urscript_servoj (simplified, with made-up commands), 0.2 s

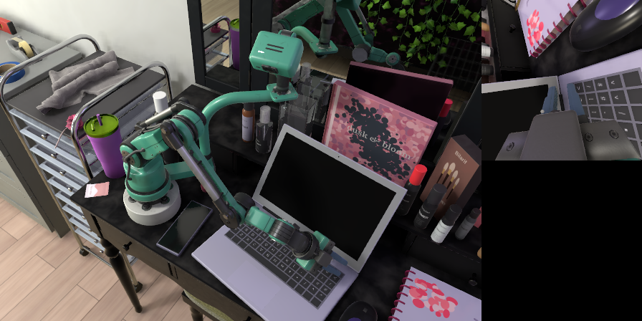R joints -41 49 141 29 51 10, 323 376 57, 22 70 -68, 44 -69 -57, 16. Camera 677 67 807, -68 18 -71, 25 97 0
servoj([-0.7215, 0.8638, 2.4551, 0.5129, 0.8960, 0.1665])
rq_move(200)

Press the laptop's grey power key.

servoj([-0.6708, 0.6505, 2.3727, 0.5469, 0.9216, 0.1109])
rq_move(102)
